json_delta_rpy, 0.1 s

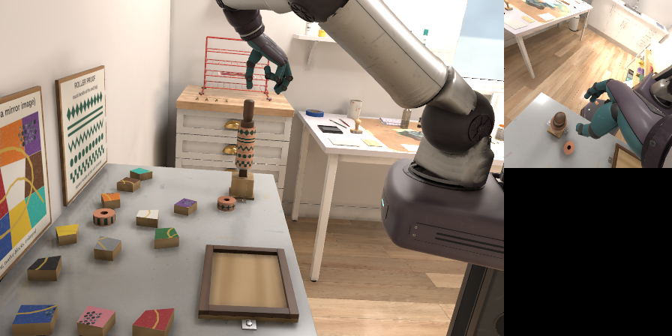R 478 -198 317, 17 -21 -96, -88 -47 -6, 56, tips 15 11 124, 24 82 125, 6 83 125, -10 40 66, -21 39 60. Base. Camera 191 792 453, 27 -91 -33, -94 -32 9

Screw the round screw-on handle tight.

{"arm": {"position": {"x": -6.7, "y": 2.5, "z": 2.1}, "rotation": {"roll": -2.3, "pitch": -1.3, "yaw": 2.9}, "grip": 0.59}}
